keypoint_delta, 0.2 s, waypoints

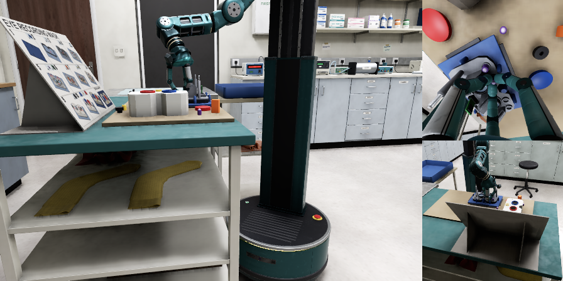R -106 90 1062, 7 100 1, -67 4 74, 6, tips 0 -9 152, 11 6 152, -10 6 152. Base. Camera 1014, 0 26 97, 100 1 0

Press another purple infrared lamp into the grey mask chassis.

R500501500496500504504499495t500512494i483490489m517490489 B500500500
